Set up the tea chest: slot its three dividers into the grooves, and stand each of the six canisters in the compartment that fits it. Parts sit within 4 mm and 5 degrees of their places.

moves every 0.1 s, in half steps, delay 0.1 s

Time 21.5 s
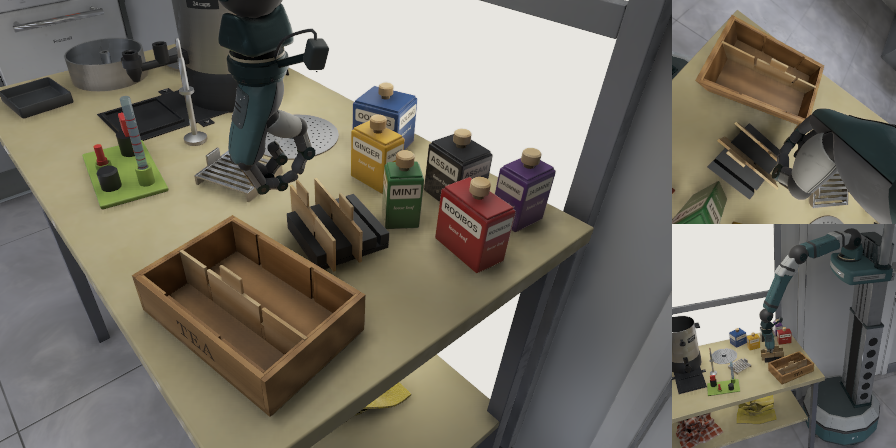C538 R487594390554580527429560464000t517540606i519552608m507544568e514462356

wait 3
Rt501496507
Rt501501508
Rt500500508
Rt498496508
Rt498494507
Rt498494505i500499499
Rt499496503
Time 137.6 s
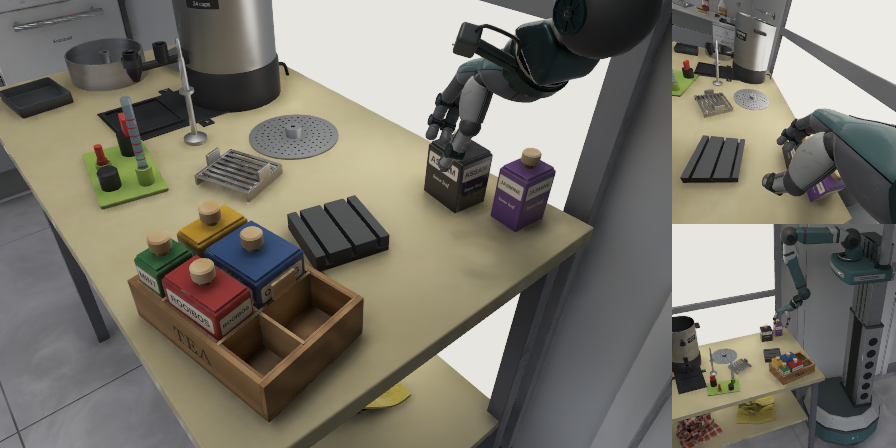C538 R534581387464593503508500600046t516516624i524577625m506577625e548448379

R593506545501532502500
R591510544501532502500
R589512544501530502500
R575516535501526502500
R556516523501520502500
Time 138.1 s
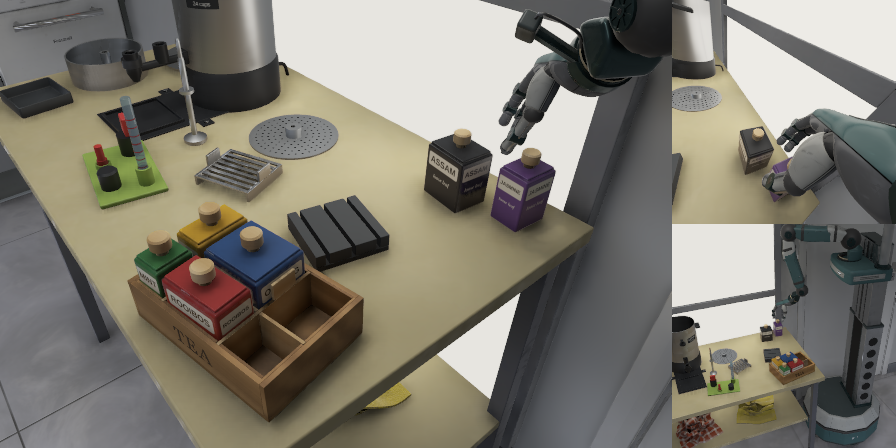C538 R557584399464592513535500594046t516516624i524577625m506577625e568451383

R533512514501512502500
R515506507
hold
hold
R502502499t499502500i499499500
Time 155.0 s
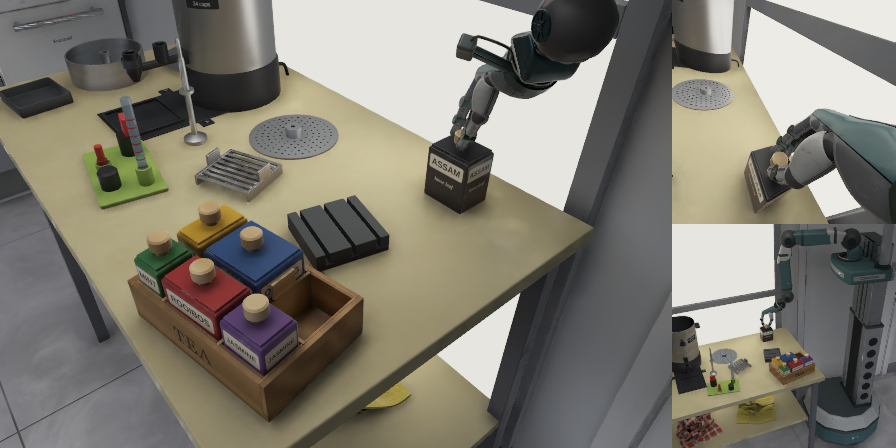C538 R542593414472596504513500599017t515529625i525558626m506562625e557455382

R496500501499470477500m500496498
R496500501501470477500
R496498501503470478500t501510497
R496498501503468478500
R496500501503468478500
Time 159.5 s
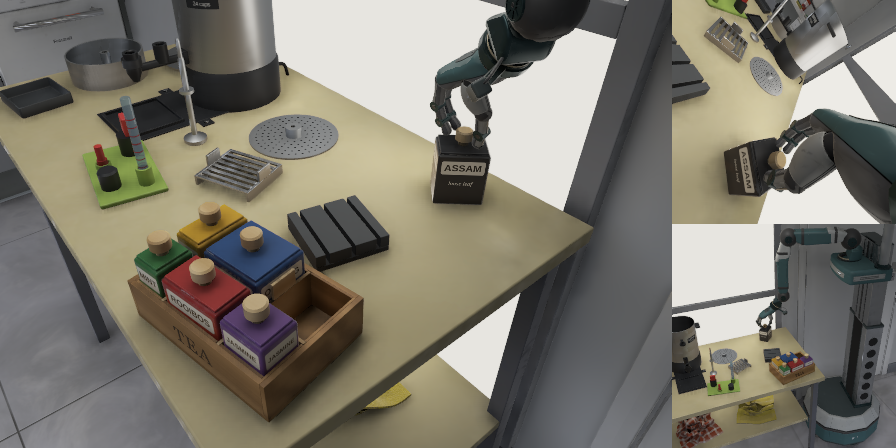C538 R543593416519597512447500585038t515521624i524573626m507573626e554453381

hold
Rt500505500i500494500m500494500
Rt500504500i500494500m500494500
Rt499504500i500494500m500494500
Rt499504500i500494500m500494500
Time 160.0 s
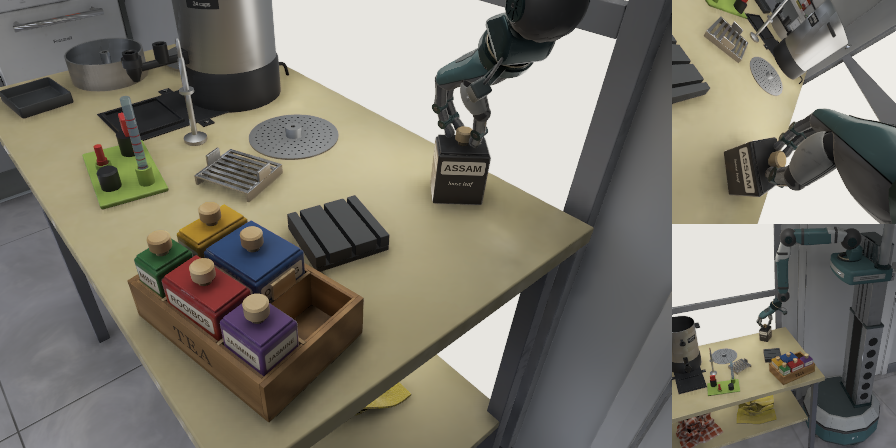C538 R543593416519597512447500585023t516527625i524565626m506565626e554453381

Rt500502500i500494500m500494500
Ri499498499m500499499
Rt501507498i499497498m500498498
Rt501512497i499496498m500497498
Rt501513497i499495499m500495498
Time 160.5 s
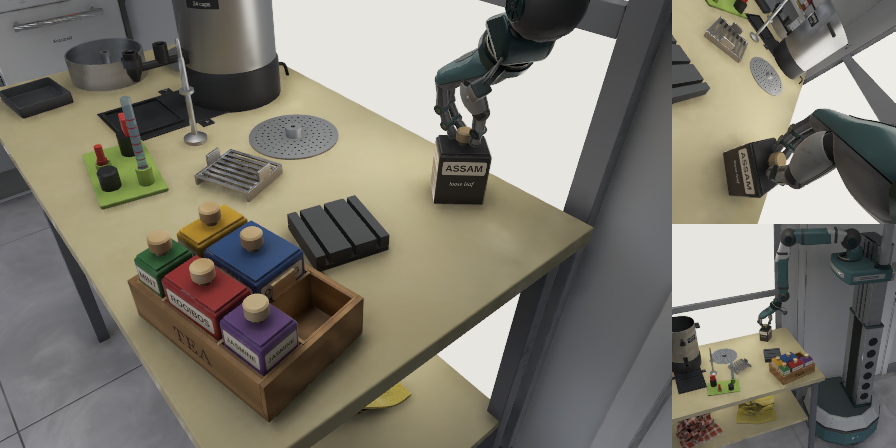C538 R543593416519597512447500584017t515529624i524561625m506561625e554453381

Ri499494499m500494498
Rt501511497i499493498
hold
hold
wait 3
R500500500501498498500
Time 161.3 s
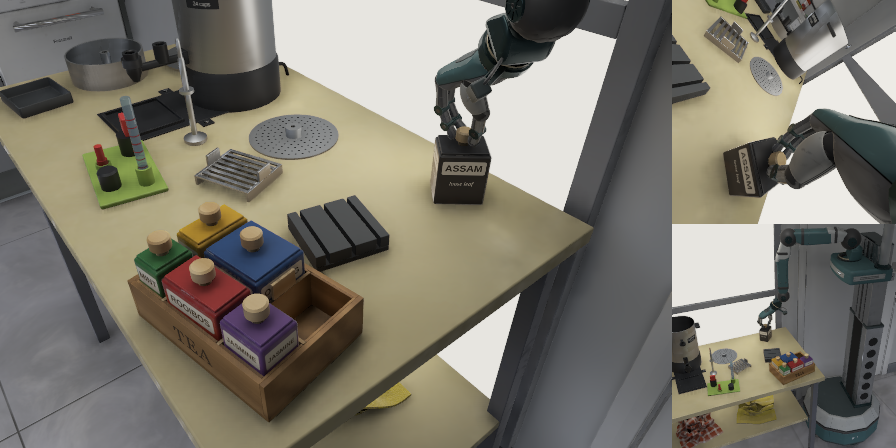C538 R543593416519597512447500584017t515529624i524561625m507561625e554453381

R498500499503494497500
R499500498504490493500
R499500498507484490500
R499500498510480486500
R499502496512478487500
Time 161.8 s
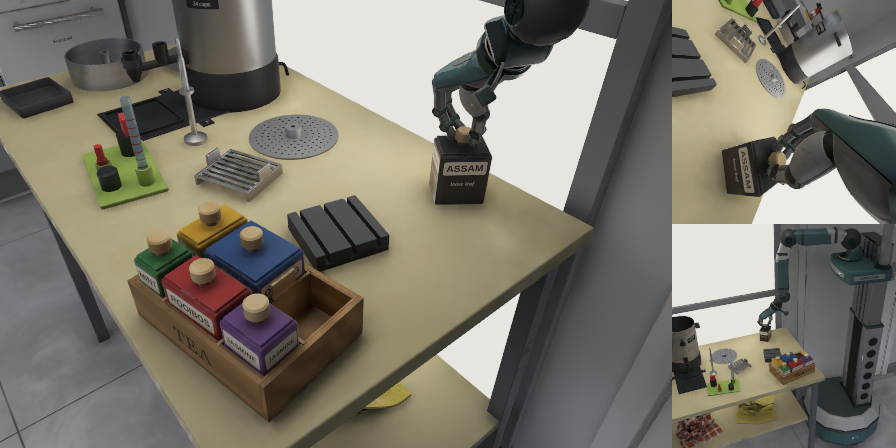C538 R543593416524595519438500578017t515529624i524561625m507561625e553454380

R499502496510482486500
R501500498507486490500
R500500500506490493500
hold
hold
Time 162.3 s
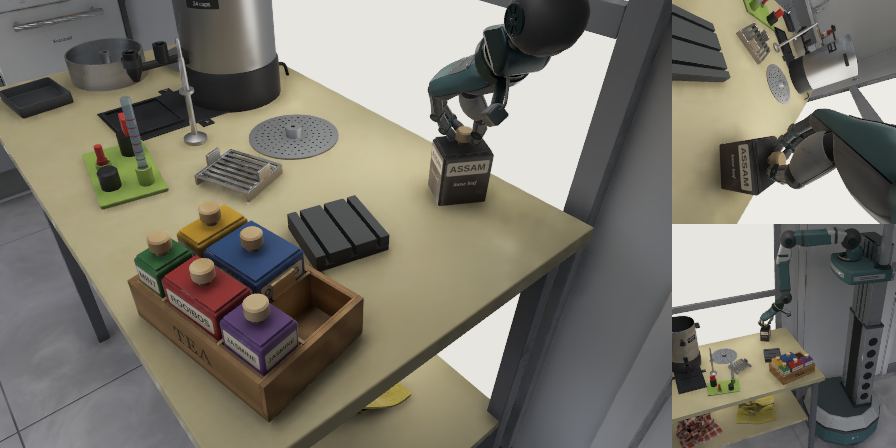C538 R543593416528592529429500571017t516529624i524561625m507561626e552455380

R502494501497506503500
R502484501494512507500
R501466502491512508500
R500450500494510507500
R490440484496504505500
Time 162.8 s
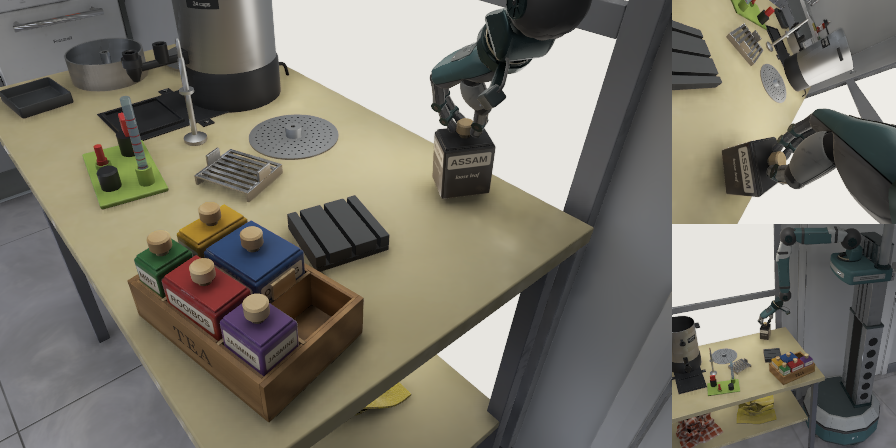C538 R543587416525594522434500576017t515529624i524561625m507561625e552448380

R476440463498494501500
R457448441500486500500
R444456423500480500500
R437464412500476500500
R435468411500476500500
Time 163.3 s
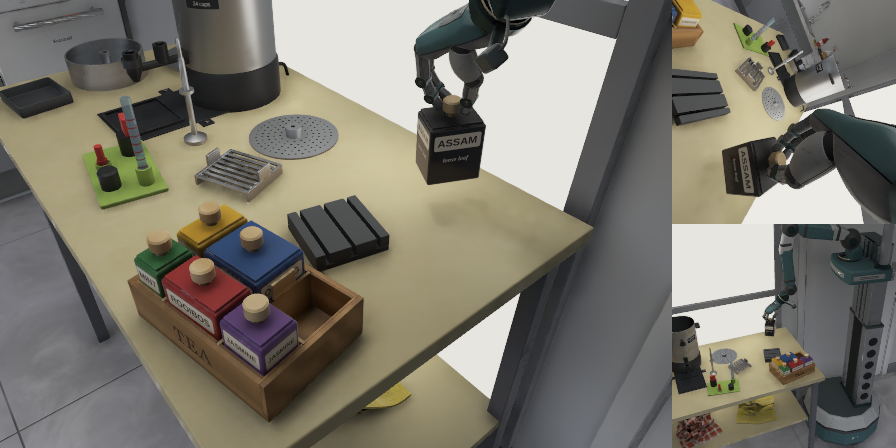C538 R531575400522594525426500567017t515529624i524561625m507561625e542435374

R435470411498474499500
R435472411498472499500
R435474411500472500500
R435476409499472502500
R435476409499470502500
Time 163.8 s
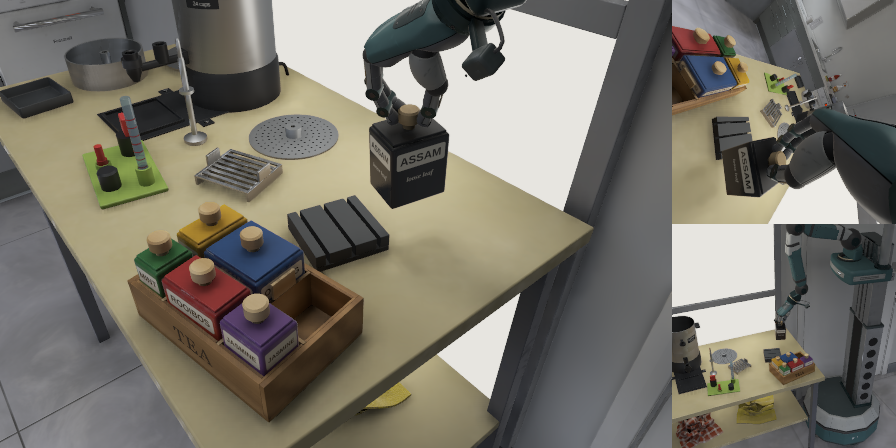C538 R515567378515594529412500547017t515529624i524561625m507561625e526429362

R435478409500470500500
R435480411500468500500
R435482411500468500500
R435486409498468499500
R440490415498470499500
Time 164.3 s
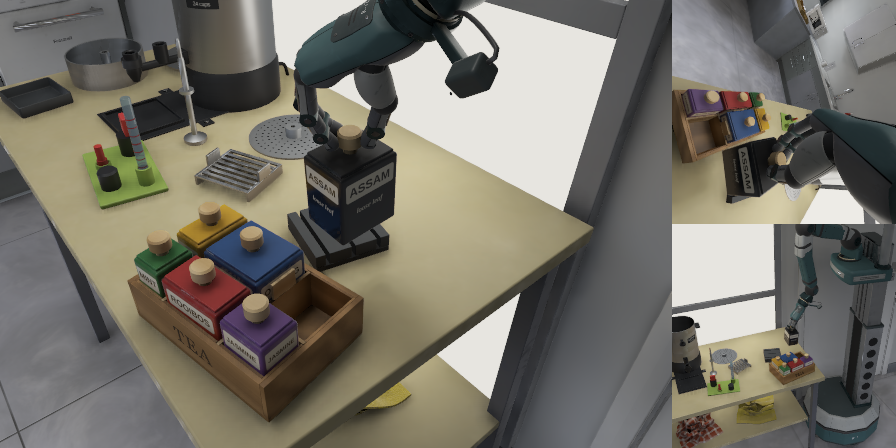C538 R499563356507594532402500520017t515529624i524561625m507561625e512424345

R453498434499478502500t501512497i499495499m499495498
R470508455499486502500
R484514478
R492516491
R499516498500500500500
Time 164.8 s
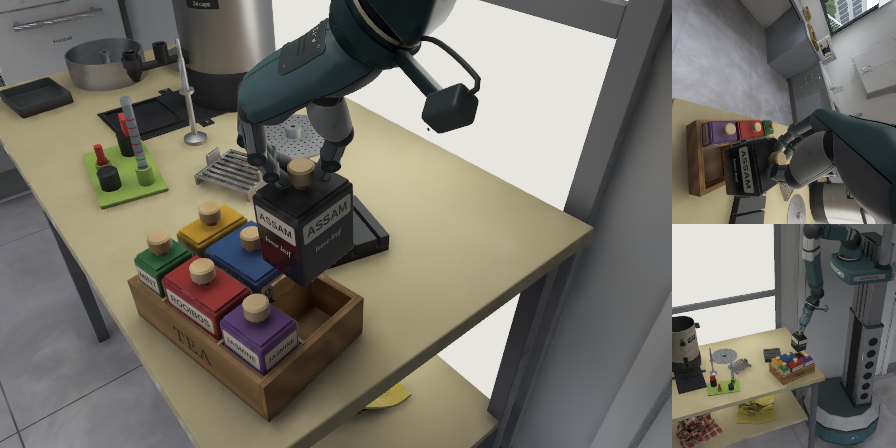C538 R491565346503595532400500509017t516529624i524561626m506561625e506427337

R501516498
R500516500500500500500
R500514500
hold
R500502500
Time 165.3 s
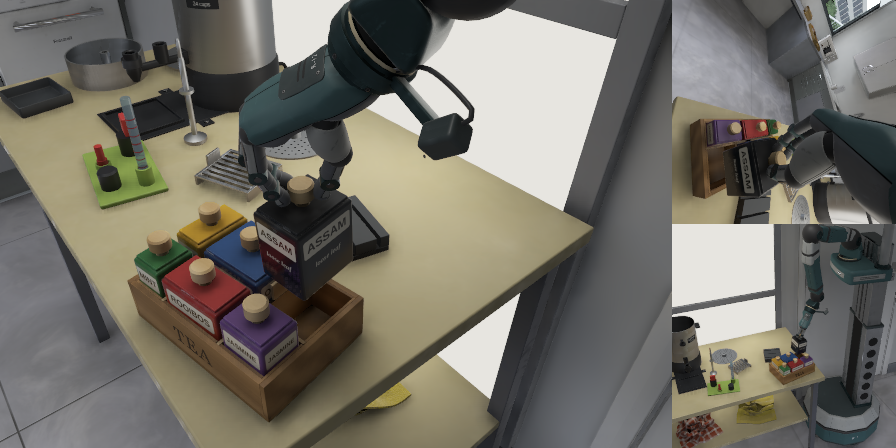C538 R491568346503595532400500509017t516529624i524561626m506561625e505430337

hold
hold
R495506494499498498500
R493514488497496495500
R493524488
R498530493
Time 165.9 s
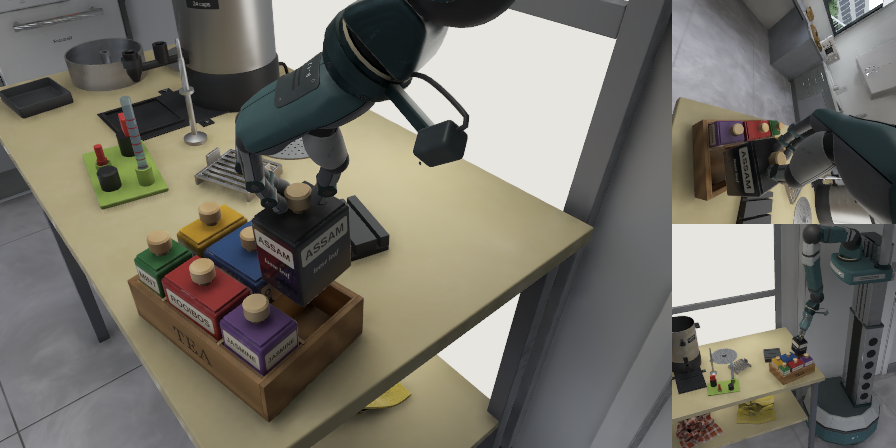C538 R490571344504595531400502507017t516529624i524561626m506561625e504433336

R499534498
R500536500
R500530500
R500522500
R500516500
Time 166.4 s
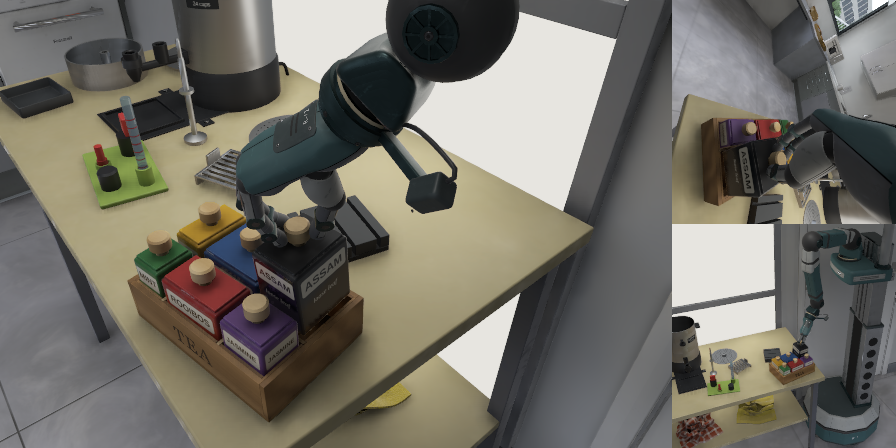C538 R490579344504595531400502507017t516529624i524561626m506561625e502441337

R500514500
hold
R500502500
hold
hold
R503512503
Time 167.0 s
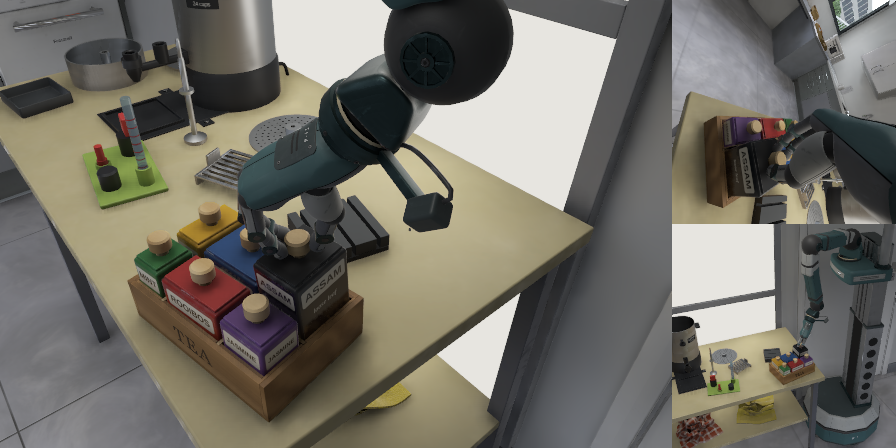C538 R490582344504595531400502507017t516529624i524561626m506561625e502443337

R504526507500502500500
R506538508
R505540506500502500500
R503534503
R501524502
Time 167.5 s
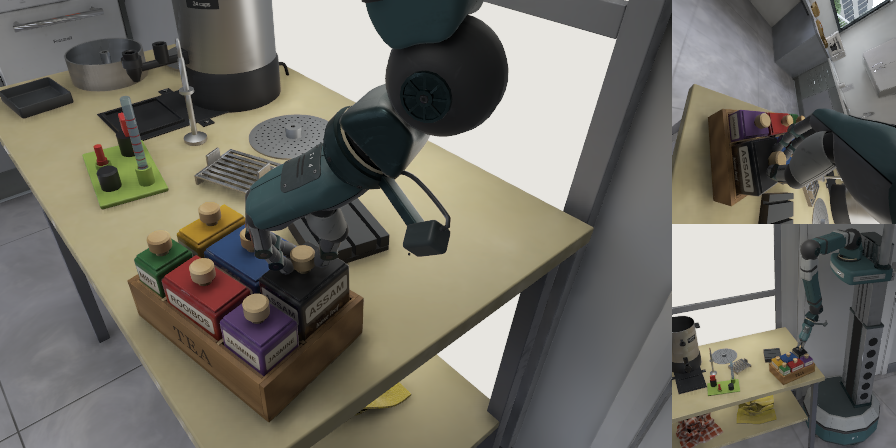C538 R491590345505595531400502508017t516529624i524561626m506561626e502452338

R501512502
Rt500511497i499494498
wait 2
Rt500506499i499497499m500498499
R501496502t501500500i500500501m500500501
R501488502t500498500i500502500m500502500
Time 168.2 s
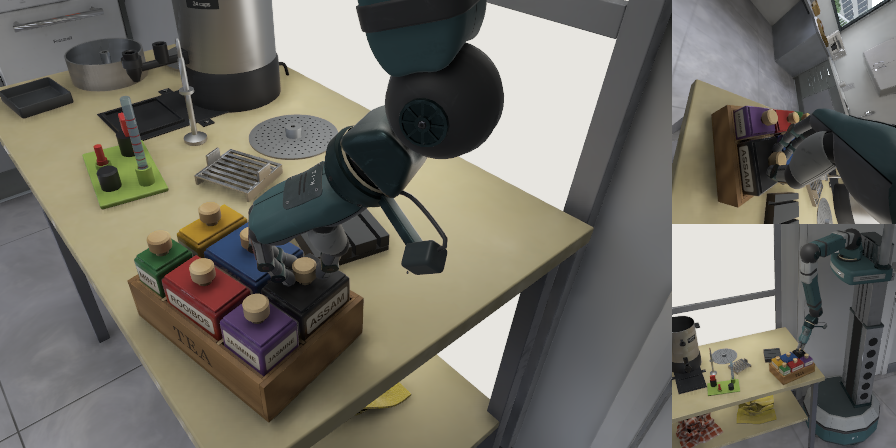C538 R491592345505595531400502508018t515528625i524561626m506561626e502453339

R500484500t500496500i500504500m500504500
R500488500t500490499i500511499m500512499
Rt500487499i500515499m500515499
Rt500492500
Ri499506500m500505500
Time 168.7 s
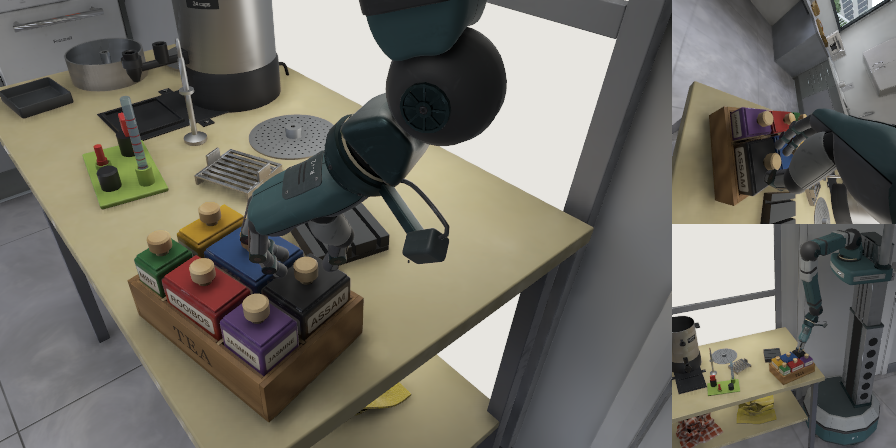C538 R491589345505595531400502508043t515517624i525574625m506575625e502451339

R502498501
R502486501
R502474499
R507456496
R515440492
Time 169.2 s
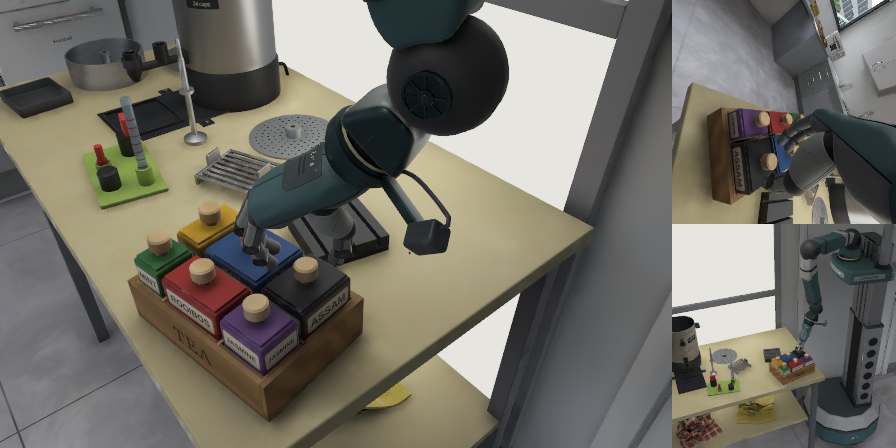C538 R491586345505595531400502508047t515515625i524578625m506578625e502446338

R530430484
R545430476
R552442472
R552458472
R544476478
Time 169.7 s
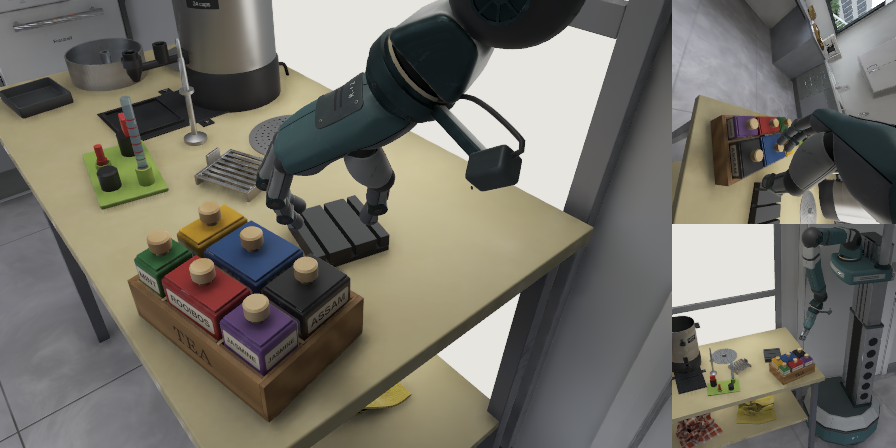C538 R501570340504595531400502508047t515516625i524578625m506578625e504433337

R532486485
R517494493
hold
hold
hold
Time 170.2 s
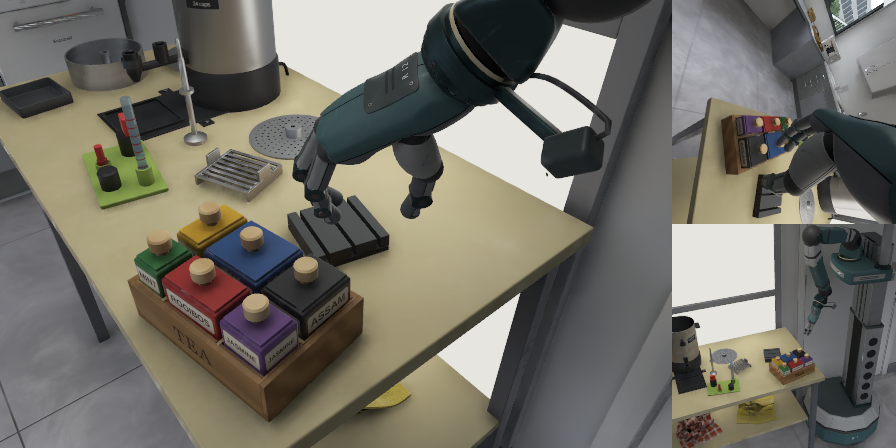C538 R506567337505595531400502508047t515516625i524578625m506578625e504433337

hold
hold
hold
hold
hold
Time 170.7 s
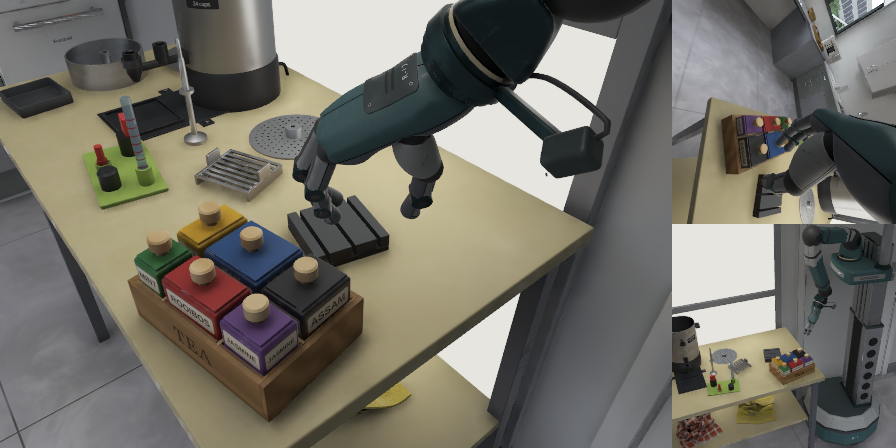C538 R506567337505595531400502508047t515516625i524578625m506578625e504433337

hold
hold
hold
hold
hold
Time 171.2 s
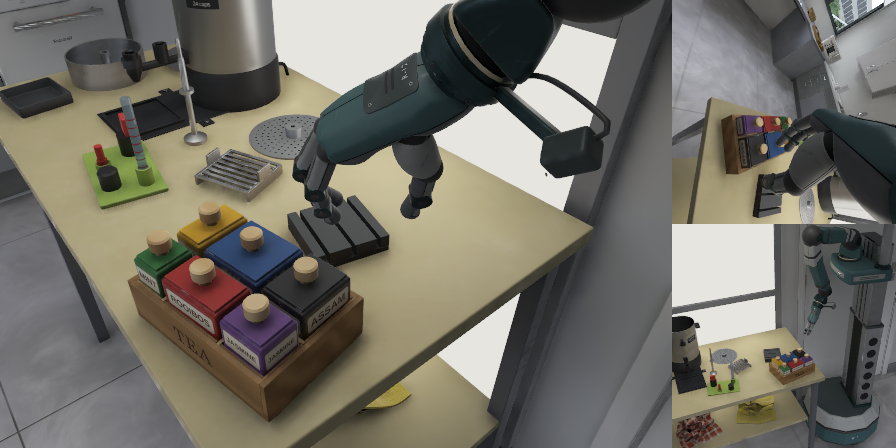C538 R506567337505595531400502508047t515516625i524578625m506578625e504433337

done
